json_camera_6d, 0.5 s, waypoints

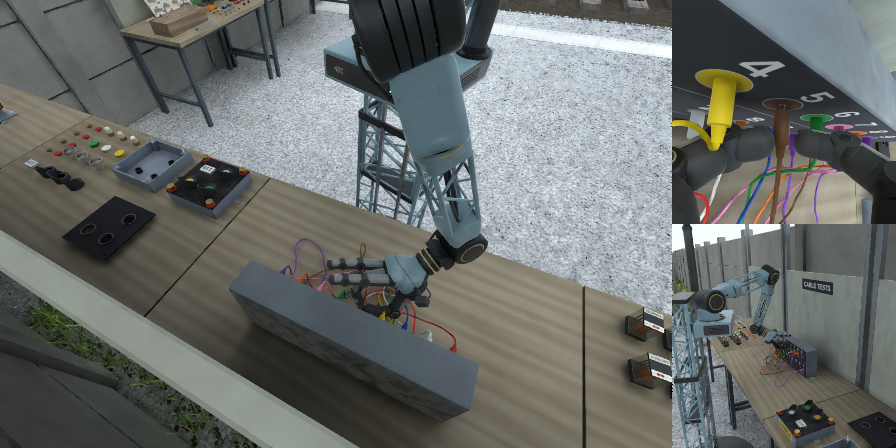R 62 198 729, -78 59 22, -63 -68 -38, 14, tips 0 -19 157, 30 125 157, 0 18 160, -30 124 158. Camera 855, -3 -62 -78
{"arm": {"position": [0.062, 0.198, 0.729], "rotation": [0.077, 0.434, -0.897, -0.627, -0.679, -0.382], "gripper": 0.014, "thumb": [0.000, -0.019, 0.157], "index": [0.030, 0.125, 0.157], "middle": [0.000, 0.018, 0.160], "ring": [-0.030, 0.124, 0.158]}}

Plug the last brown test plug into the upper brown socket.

{"arm": {"position": [0.061, 0.195, 0.737], "rotation": [0.053, 0.436, -0.898, -0.619, -0.692, -0.372], "gripper": 0.013, "thumb": [0.000, -0.020, 0.157], "index": [0.030, 0.125, 0.157], "middle": [0.000, 0.016, 0.160], "ring": [-0.030, 0.125, 0.157]}}
